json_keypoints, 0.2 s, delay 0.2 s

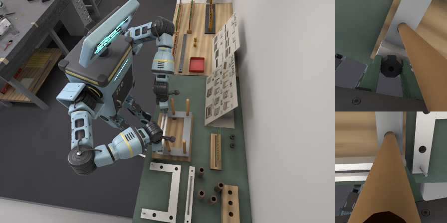R 434 -286 141, 0 0 -100, 40 -92 0, 30. L 380 -41 141, 0 0 -100, 40 -92 0, 30. Base. Camera 678 -568 1084, -25 46 -85, 94 34 -9
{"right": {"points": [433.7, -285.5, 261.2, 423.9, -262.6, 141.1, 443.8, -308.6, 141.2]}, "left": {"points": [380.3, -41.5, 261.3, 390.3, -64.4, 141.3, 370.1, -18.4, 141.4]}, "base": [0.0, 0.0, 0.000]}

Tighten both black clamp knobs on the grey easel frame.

{"right": {"points": [433.9, -285.5, 261.1, 438.1, -276.8, 141.1, 429.4, -294.8, 141.1]}, "left": {"points": [380.5, -41.8, 261.0, 376.1, -50.7, 141.0, 384.7, -32.7, 141.0]}, "base": [0.0, 0.1, 0.000]}
